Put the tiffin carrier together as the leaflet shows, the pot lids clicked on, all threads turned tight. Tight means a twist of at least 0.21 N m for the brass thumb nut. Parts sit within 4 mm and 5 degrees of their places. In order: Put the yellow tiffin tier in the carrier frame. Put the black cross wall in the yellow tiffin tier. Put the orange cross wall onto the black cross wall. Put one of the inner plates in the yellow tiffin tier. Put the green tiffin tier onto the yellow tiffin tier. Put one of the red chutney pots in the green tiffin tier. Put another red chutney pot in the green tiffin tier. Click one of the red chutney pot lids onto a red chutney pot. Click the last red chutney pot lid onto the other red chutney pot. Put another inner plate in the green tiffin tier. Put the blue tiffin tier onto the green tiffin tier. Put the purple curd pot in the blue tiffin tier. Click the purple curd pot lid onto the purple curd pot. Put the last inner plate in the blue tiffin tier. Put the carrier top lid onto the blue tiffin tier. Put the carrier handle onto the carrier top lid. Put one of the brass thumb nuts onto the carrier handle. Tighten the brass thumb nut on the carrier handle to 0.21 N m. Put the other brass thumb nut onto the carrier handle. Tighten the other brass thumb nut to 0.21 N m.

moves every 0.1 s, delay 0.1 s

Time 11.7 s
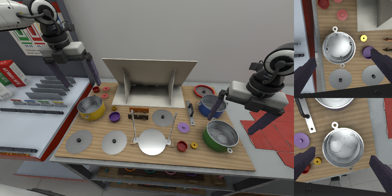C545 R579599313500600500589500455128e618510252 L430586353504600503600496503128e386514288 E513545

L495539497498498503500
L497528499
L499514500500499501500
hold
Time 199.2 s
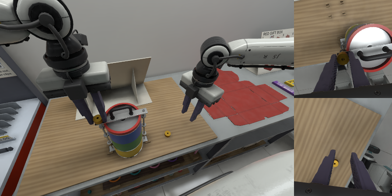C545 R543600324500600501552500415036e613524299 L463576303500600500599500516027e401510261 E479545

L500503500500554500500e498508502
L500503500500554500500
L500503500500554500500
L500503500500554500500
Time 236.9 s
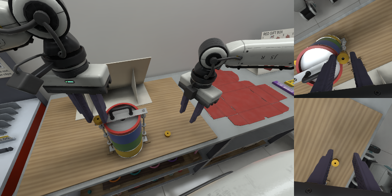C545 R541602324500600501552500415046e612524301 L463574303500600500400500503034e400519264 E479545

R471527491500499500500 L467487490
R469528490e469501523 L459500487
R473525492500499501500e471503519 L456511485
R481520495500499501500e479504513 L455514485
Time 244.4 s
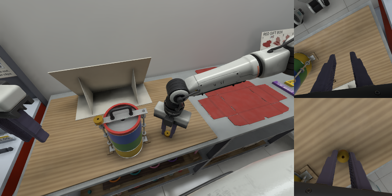C545 R524627319500600500589500455026e592529315 L423579290500600500400500503034e375528234 E479545

R498457500500485500500
R495450499500478500500
R493448498500473500500e499477495
R490449498500470499500e495476497
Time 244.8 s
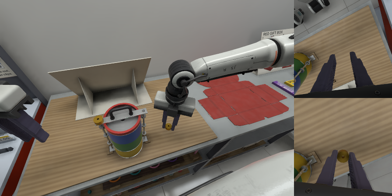C545 R523610319500600501597500475026e595523313 L423579290500600500400500503034e375528234 E479545

R486450497499468499500e490478499
R482451497499468500500e485481501
R479453496500468500500e482480502
R474455494500468500500e476480503
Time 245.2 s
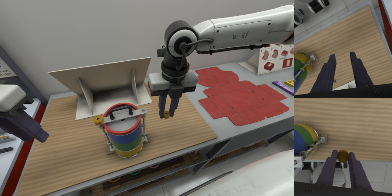C545 R517588317500600500598500521026e592513312 L423579290500600500400500503034e375528234 E479545

R470457493500469500500e471481504
R468459494500473500500e468481503
R469463494500478500500
R476475495500485500500
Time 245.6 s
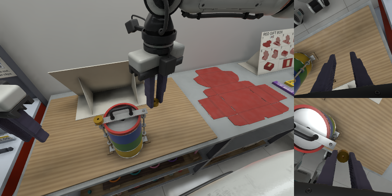C545 R505569315500600500578500562026e580504313 L423579290500600500400500503034e375528234 E479545

R485488497500491501500
R493496499500496501500
hold
hold
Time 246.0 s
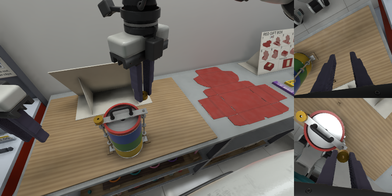C545 R497561313500600500567500574026e572501314 L423579290500600500400500503034e375528234 E479545

hold
R500509500500490500500
R500517500500478500500
R501521500500471500500e501513506
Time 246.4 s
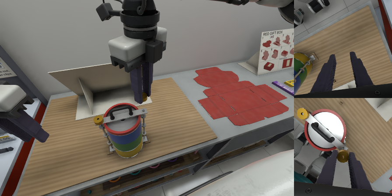C545 R497564313500600500559500581026e572502314 L423579290500600500400500503034e375528234 E479545

R501520500500470500500e501512505
R500519500500479500500
R500517500500490500500
R500512500500496500500
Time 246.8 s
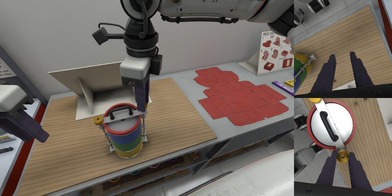C545 R497573313500600500527500596026e572508317 L423579290500600500400500503034e375528234 E479545

R500508500
R500506500
R500505500
R500503500
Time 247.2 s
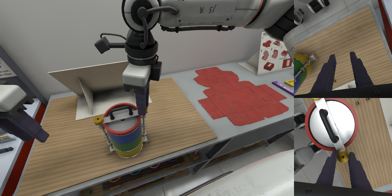C545 R498576313500600500525500597026e572510318 L423579290500600500400500503034e375528234 E479545

R500502500500504500500
R500502500500523500500
R500502500500544500500e499490496
R500502500500554500500
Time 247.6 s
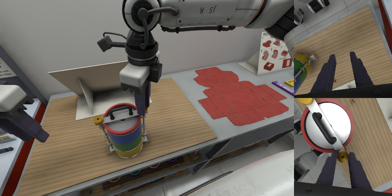C545 R498576313500600500546500589026e573510318 L423579290500600500400500503034e375528234 E479545

R500502500500556500500
R500502500500557500500e499488495
R500502500500557500500
R500502500500556500500
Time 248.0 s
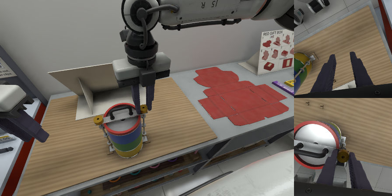C545 R497576313500600500597500525026e572505316 L423579290500600500400500503034e375528234 E479545

R500502500500556500500e498489495
R500502500500556500500
R500502500500556500500e498487493
R500502500500556500500
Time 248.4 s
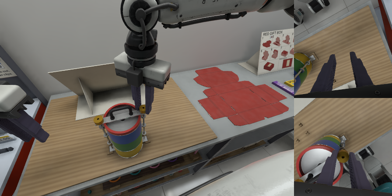C545 R497576313500600500584500446026e572500313 L423579290500600500400500503034e375528234 E479545

R500502500500557500500
R500502500500557500500e497485492
R500502500500556500500
R500502500500556500500
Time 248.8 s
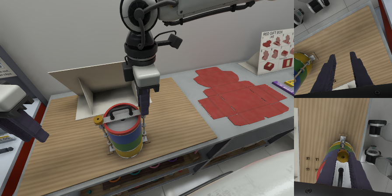C545 R497577313500600500516500401026e571495310 L423579290500600500400500503034e375528234 E479545

R500502500500557500500e495484489
R500502500500557500500
R500502500500556500500
R500502500500556500500e492483487
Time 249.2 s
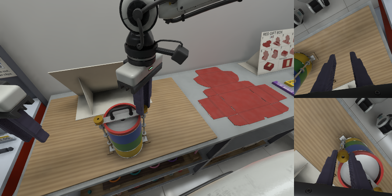C545 R497577313500600500437500422026e569488306 L423579290500600500400500503034e375528234 E479545

R500501500500556500500
R500501500500556500500e495492492
R500501500500556500500e498498498
R500501500500556500500e499499499
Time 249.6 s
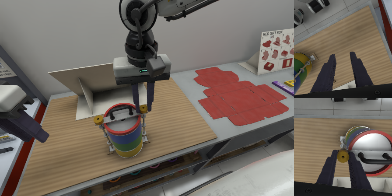C545 R497576313500600500400500494026e567482301 L423579290500600500400500503034e375528234 E479545

R500501500500556500500e499499499
R500501500500556500500e500501501
R500501500500556500500
R500501500500555500500
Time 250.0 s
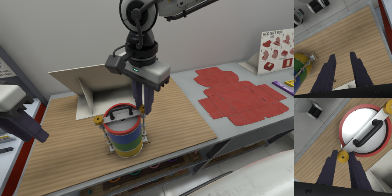C545 R497577313500600500437500578026e566481300 L423579290500600500400500503034e375528234 E479545

R500501500500551500500
R500501500500532500500
R500501500500512500500
hold
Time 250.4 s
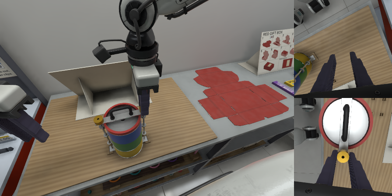C545 R498577313500600500481500598026e564477296 L423579290500600500400500503034e375528234 E479545

hold
R500501500500499500510
R500501500500499500508
hold
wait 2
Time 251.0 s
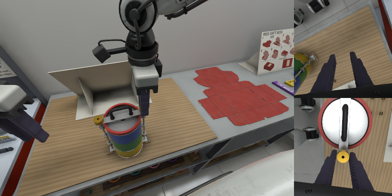C545 R498577313500600500482500598036e563477296 L423579290500600500400500503034e375528234 E479545

hold
R500500500500496500500
R500500500500477500500
R499500500500456500500
